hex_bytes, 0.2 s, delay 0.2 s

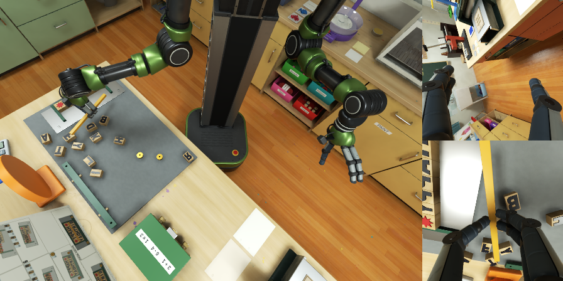R -444 792 464, 0 100 -1, 91 -1 -41, 8, tips 0 -13 145, 12 13 147, -12 13 147. L 494 618 193, 15 62 -77, -11 78 61, 126, tips 0 75 145, 12 -74 147, -12 -74 147. Base. Camera 869, 10 91 41, 99 -10 0

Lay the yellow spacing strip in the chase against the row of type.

8547038387F480A927FFF8008008008008008008008008008058007FC800800800000800800800800800800800800800800800800
